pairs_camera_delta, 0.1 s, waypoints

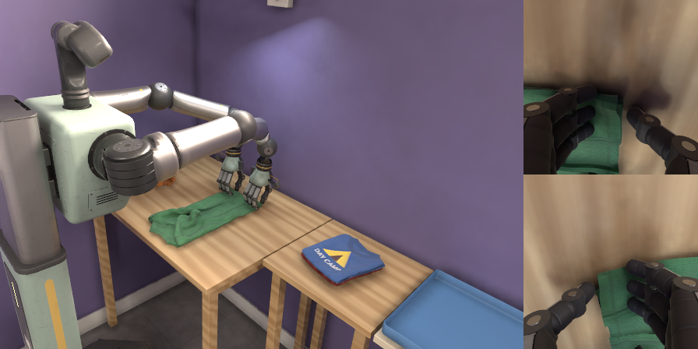R -15 107 1563, -15 89 43, -70 21 -68, 33, tips 0 -26 145, 23 25 147, 0 25 147, -23 25 147. L -122 60 1647, -6 94 34, 69 -21 69, 33, tips 0 26 145, 23 -24 146, 0 -24 147, -23 -25 146. Base. Camera 788, 6 -90 -43

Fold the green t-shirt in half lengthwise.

R: position x=+0 y=+3 z=+1 rotation rx=-0.1 ry=+0.0 rz=+0.1 grip=-17 thumb thumb_x=+0 thumb_y=+13 thumb_z=-4 index index_x=+0 index_y=-6 index_z=-2 middle middle_x=+0 middle_y=-6 middle_z=-2 ring ring_x=+0 ring_y=-6 ring_z=-2 | L: position x=-1 y=+4 z=+1 rotation rx=-0.1 ry=-0.1 rz=+0.1 grip=-16 thumb thumb_x=+0 thumb_y=-13 thumb_z=-3 index index_x=+0 index_y=+6 index_z=-1 middle middle_x=+0 middle_y=+7 middle_z=-1 ring ring_x=+0 ring_y=+6 ring_z=-1 | base forward=+0 left=-1 turn_left=+0.0
